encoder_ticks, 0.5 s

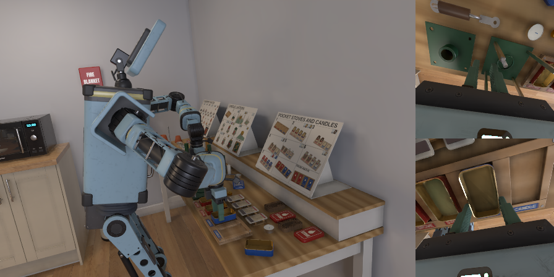R joints 56 65 -77 126 58 -79 62, 302 -290 845, -1 0 -100, 0 -100 0, 55. L joints 105 27 -118 117 81 -65 92, 349 101 908, -1 0 -100, 2 -100 0, 23. Torso joints 502. Base. Camera 2 -1222 1386, 29 93 -23, 94 -32 -10
2686,2786,1177,3480,2714,1151,2752,55,3241,2353,709,3375,2973,1306,3097,23,502,0,0,2048

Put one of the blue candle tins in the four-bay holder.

2672,2779,1171,3468,2692,1165,2753,70,3241,2353,709,3375,2973,1306,3097,23,502,0,0,2048
